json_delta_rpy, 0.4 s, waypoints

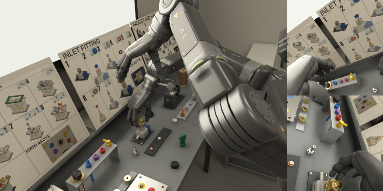R 557 -71 76, 0 0 -100, 68 73 0, 33, tips 15 22 125, 24 70 125, 6 71 126, -10 40 64, -22 39 57. L 500 66 350, 0 0 -100, -100 0 0, 96, tips 15 12 123, 21 -106 124, 4 -106 125, -13 -107 122, -28 -104 102. Base. Camera 340 647 638, 23 -83 -51, -97 -23 -6

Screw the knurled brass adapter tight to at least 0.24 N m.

{"right": {"position": {"x": -1.1, "y": -0.3, "z": -0.4}, "rotation": {"roll": 0.0, "pitch": 0.1, "yaw": 0.0}, "grip": 0.11, "thumb": {"thumb_x": 0.0, "thumb_y": 6.0, "thumb_z": 0.0}, "index": {"index_x": 0.0, "index_y": -6.0, "index_z": 0.0}, "middle": {"middle_x": 1.0, "middle_y": -6.0, "middle_z": 0.0}, "ring": {"ring_x": 0.0, "ring_y": 0.2, "ring_z": 1.7}, "little": {"little_x": 1.0, "little_y": 0.0, "little_z": 2.0}}, "left": {"position": {"x": -0.4, "y": 0.2, "z": 0.1}, "rotation": {"roll": 0.1, "pitch": 0.0, "yaw": 0.0}}}
